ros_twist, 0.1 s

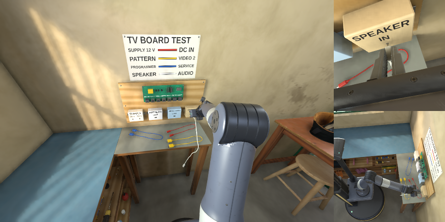R 664 -146 900, 72 -1 -70, -1 -100 0, 11. Base. Head -8 32. Camera 29 141 1358, 84 -12 -53, -14 -99 0

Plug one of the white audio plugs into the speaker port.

twist: {linear: {x: 0.028, y: -0.004, z: 0.001}, angular: {x: 0.00, y: 0.00, z: 0.00}}
gripper: {position: 0.000}
cmd_vel: {linear: {x: 0.000, y: 0.000}, angular: {z: 0.00}}
head: {pan: 0.00, tilt: 0.00}
